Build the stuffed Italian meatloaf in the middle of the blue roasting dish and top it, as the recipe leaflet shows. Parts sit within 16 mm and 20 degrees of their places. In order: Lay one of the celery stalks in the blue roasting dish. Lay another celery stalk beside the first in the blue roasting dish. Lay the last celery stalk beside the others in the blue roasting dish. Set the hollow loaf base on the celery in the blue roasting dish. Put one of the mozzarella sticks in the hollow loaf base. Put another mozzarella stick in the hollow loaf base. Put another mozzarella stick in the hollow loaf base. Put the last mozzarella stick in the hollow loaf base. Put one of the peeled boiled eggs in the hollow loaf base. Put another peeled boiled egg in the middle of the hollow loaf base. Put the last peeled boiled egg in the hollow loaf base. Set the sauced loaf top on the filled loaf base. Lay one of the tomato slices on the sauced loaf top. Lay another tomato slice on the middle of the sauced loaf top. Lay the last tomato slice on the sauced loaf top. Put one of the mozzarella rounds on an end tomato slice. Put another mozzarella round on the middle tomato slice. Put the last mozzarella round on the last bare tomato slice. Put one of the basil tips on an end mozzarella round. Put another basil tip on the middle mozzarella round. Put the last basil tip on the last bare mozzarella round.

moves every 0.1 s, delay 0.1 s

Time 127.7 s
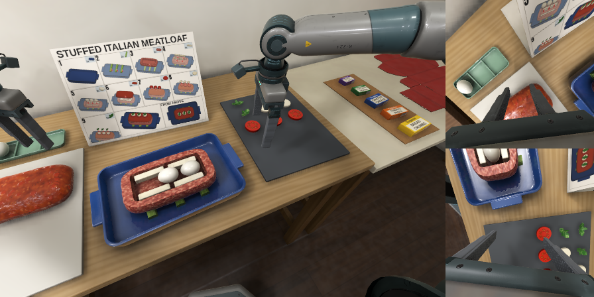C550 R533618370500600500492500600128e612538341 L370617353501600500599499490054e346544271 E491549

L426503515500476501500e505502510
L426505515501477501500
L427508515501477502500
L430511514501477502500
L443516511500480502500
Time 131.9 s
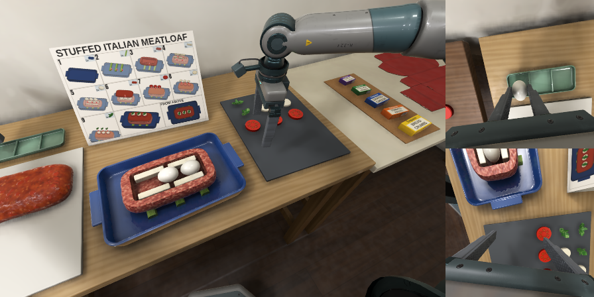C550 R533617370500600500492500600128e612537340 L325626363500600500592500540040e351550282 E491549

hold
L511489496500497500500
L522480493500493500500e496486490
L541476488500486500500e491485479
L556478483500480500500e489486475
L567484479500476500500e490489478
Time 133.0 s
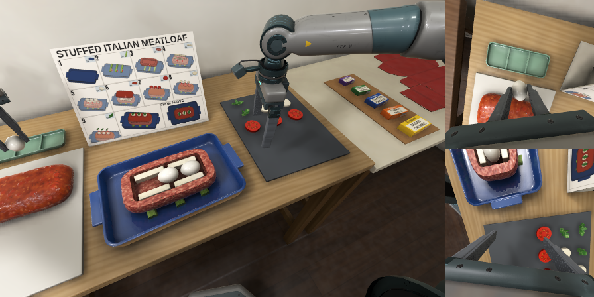C550 R533618370500600500492500600128e612538340 L357618354498600500569501573040e345544269 E491549

L576494478500473499500e504494508
L576494478500473499500e506492512
L575494478500473499500e508491516
L575494477500473498500e511491521
L575494478500474498500e513489524
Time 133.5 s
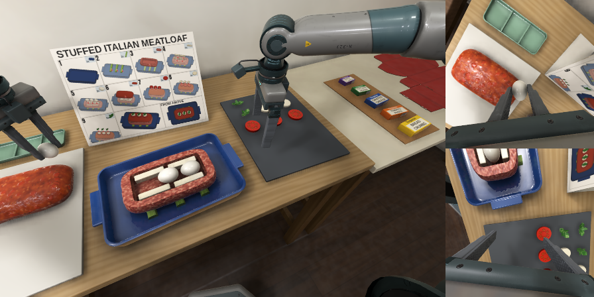C550 R533618370500600500492500600128e612538341 L386616346498600501537500593040e346542271 E491549

L575494478499474498500
L575495478499474499500
L575495478499473499500
L575495478500473499500
L575495477500473499500e533486544
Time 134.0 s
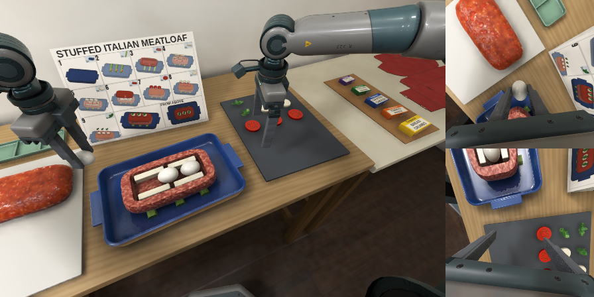C550 R533618370500600500492500600128e612538341 L415614338499600500502500600040e352537282 E491549

L575496477500473499500e537485546
L573499478500474499500e543486548
L567508480500478499500e542494546
L557518482500484499500e538502541
L539526487500490499500
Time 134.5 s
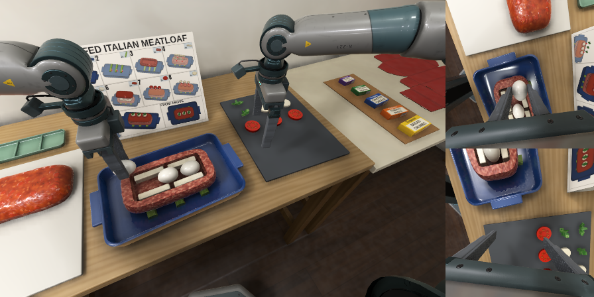C550 R533618370500600500492500600128e611538341 L444614329499600500467499594040e366532299 E491549

L521529492
L508524496
L501518498
L500510499
hold
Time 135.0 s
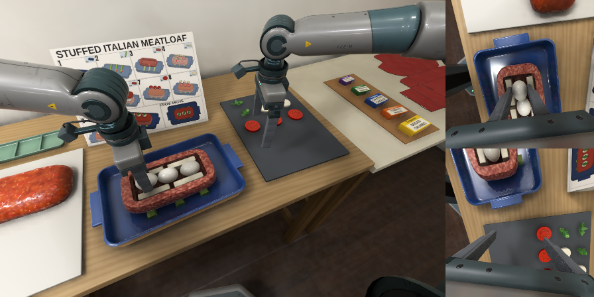C550 R533618370500600500492500600128e612538340 L453624326499600500459499591040e374536308 E491549

hold
hold
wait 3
L499499499
L498500500
hold
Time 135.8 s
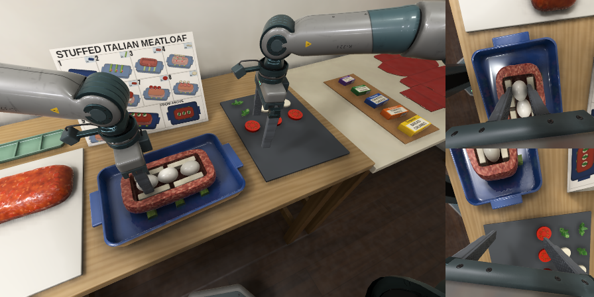C550 R533618370500600500492500600128e612538340 L453625326499600500459500591040e373537308 E491549

hold
hold
hold
L500499499500500500510
hold
hold
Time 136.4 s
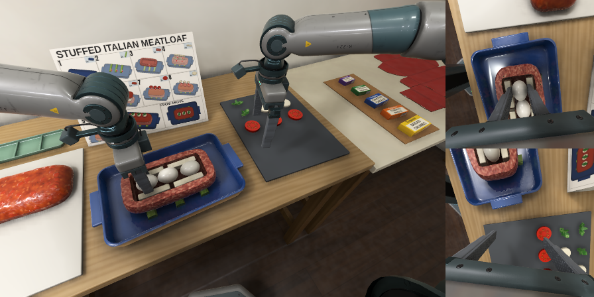C550 R533618370500600500492500600128e612538340 L453625327499600500459500591042e373538308 E491549

hold
L500492499
L500479499
L496470503500503500500
L488469510500508500500
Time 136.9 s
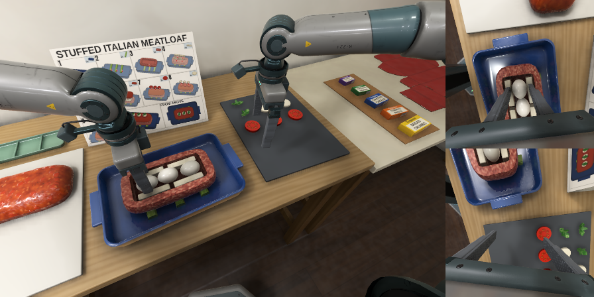C550 R533618370500600500492500600128e612538340 L453622327500600500459500591050e373536307 E491549

L479474519500515500540e488488485
L472478527500520500540
L471484528500522500540
L474490525500521500538
L481495517500517500500
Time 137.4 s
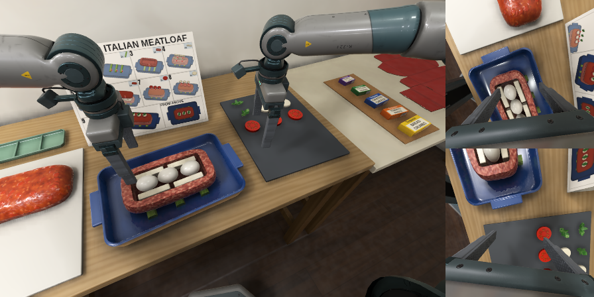C550 R533618370500600500492500600128e612538340 L444613335500600500480500598120e368532302 E491549

hold
L495498503500505501500
L499499501
hold
hold
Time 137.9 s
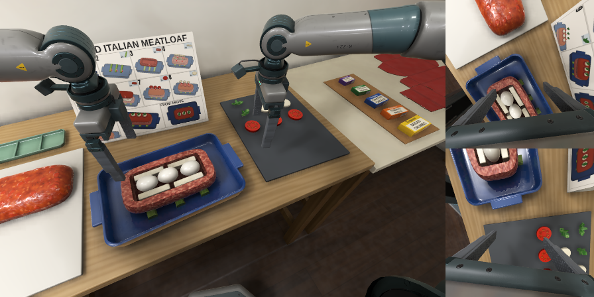C550 R533618370500600500492500600128e612538340 L440612339499600500492500600128e366533300 E491549

hold
hold
B500503503
B501513510
B502527520
B503541530
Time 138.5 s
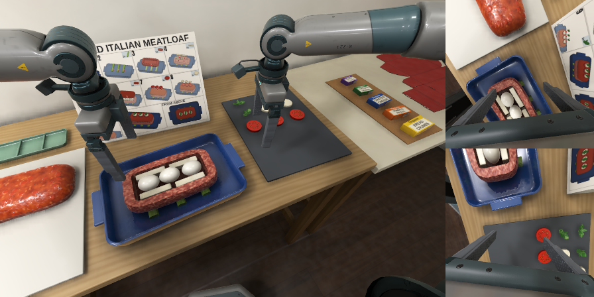C550 R532618370500600500492500600128e610538340 L440612339499600500492500600128e365533300 E491549

B504551540
B504559546
B503563549
B503563548
B503559546
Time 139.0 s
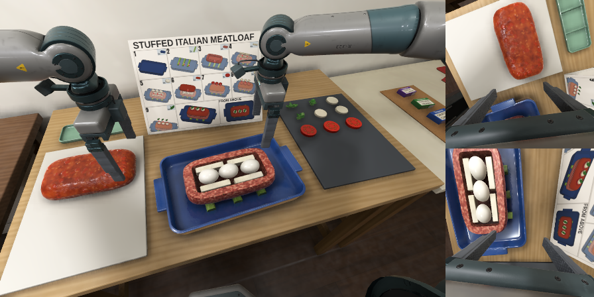C550 R533618370500600500491500600128e612538340 L440612339499600500492500600128e367533299 E491549

B503553541
B503543534
B502530524
B501516513
hold
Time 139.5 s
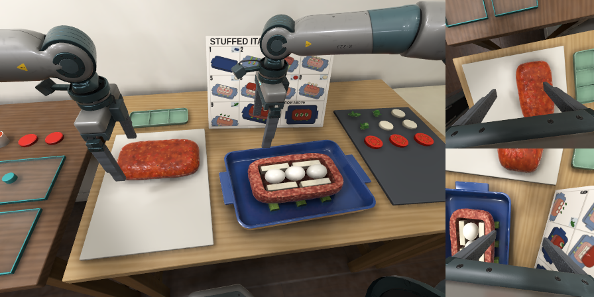C550 R534618370501600500491500600128e614538340 L441612339500600500492500600128e369533300 E491549

hold
hold
hold
hold
hold
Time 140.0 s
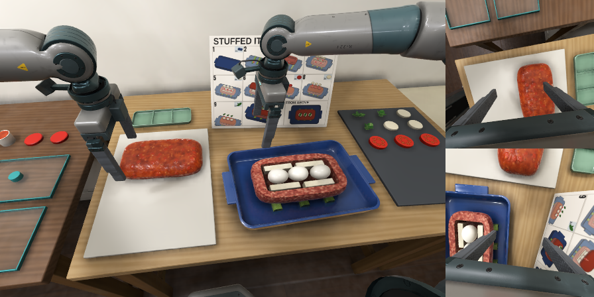C550 R533618370500600500492500600128e611538340 L440612339499600500492500600128e366533300 E491549

hold
hold
R489495496 L497500503
R474491492 L491501508
R454491487 L485506514
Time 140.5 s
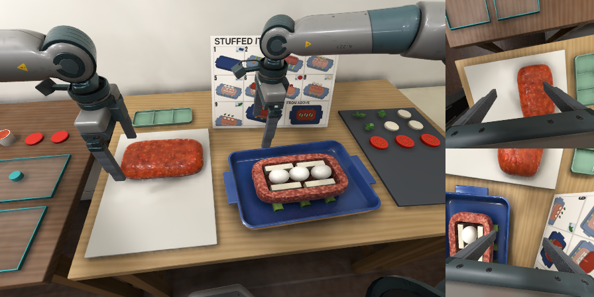C550 R532618370500600500492500600128e611538341 L440612339499600500492500600128e366533300 E491549

R439495483 L480510518
R430501481e437498523 L478514521
R427505480e434499521 L477515522
R426509479e429502519 L478517522
R429511479e432505515 L480517521
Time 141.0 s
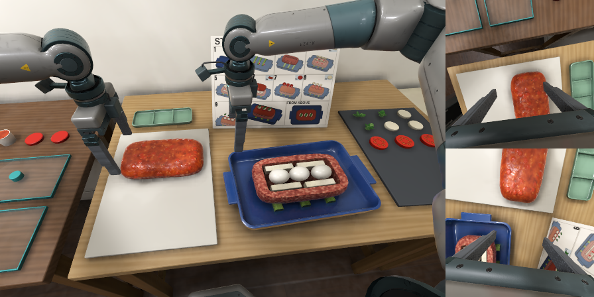C550 R510616364501600500492500600128e592536348 L433616346500600499492501600128e365536299 E491549

R440514482 L484516517
R455515487 L488514512
R474512492 L493509507
hold
R497502497
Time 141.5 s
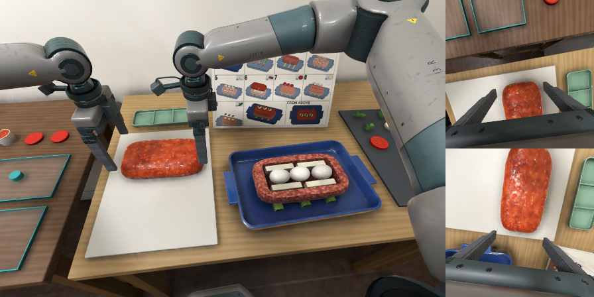C550 R488622358501600500492500600128e571538352 L427622353500600499492501600128e364540298 E491549

hold
hold
hold
hold
L501498497500501500500
R502500499500501501500 L501498496
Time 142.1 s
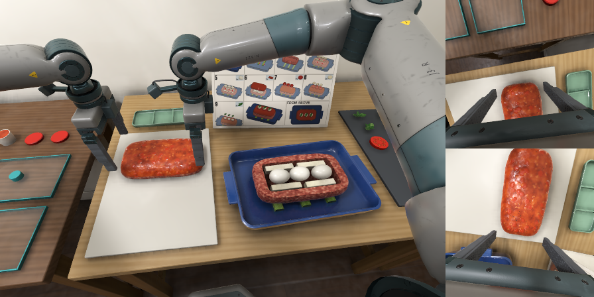C550 R487623358500600500492500600128e570538353 L427623353499600500492500600128e364541298 E491549

R501508499 L500506496
R501518499 L500516497500500499500
R500528499 L500527498
R500532499 L500532499
R500528499 L501529499e504513506
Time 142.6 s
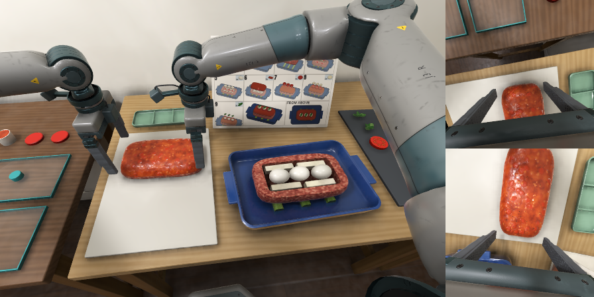C550 R486627358500600500492500600128e570541353 L426627353500600500493500600128e363543298 E491549

R501522499 L501522499e502509504
R501515499 L501514499
R501511499 L501510499
hold
R501503499 L501503499
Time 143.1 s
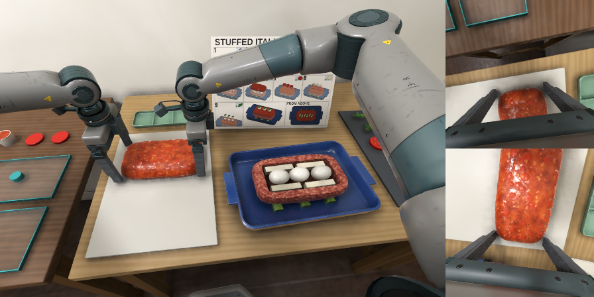C550 R486637358500600500492500600128e569548354 L426637352500600500492501600128e363548299 E491549

hold
R501501499500500500500
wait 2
R500500499
R500500499500500500497 L502499499500500500497
hold
R500500499500500500497 L502499499500500500497
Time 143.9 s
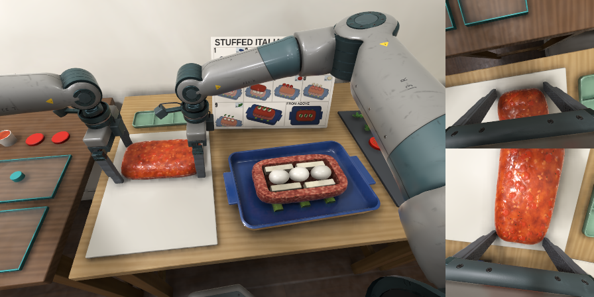C550 R486638358500600500492500600127e568548354 L426638353500600500492500600127e363548299 E491549

R500500499500500500497 L501499499500500500497
hold
R500500500500500500497 L501499499500500500497
hold
R500500500500500501497 L501499500500500500497
